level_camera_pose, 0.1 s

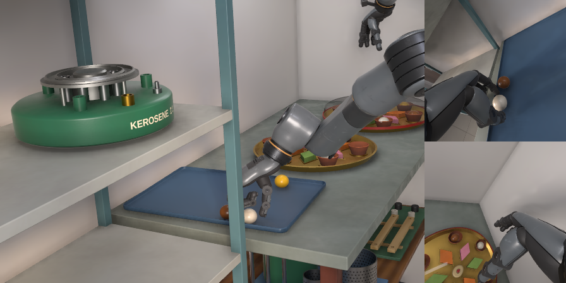R 518 320 2094, 0 100 -2, -19 2 98, 96, tips 17 -13 122, 29 106 123, 6 107 125, -18 107 121. L 47 537 1251, -1 100 0, 100 1 9, 24, tips 17 -18 124, 26 -73 125, 6 -44 75, -13 -40 66. Base. Camera 568, -2 29 96, 100 7 0
R629580773500600498481502598096t500500500i500500500m500500500r500500500 L512634563499600500600501509024t500500500i500500500m500500500r500500500 B500500500

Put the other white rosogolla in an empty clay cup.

R629580774 L512635563499600500600501509018t500496500i500506500r500500499
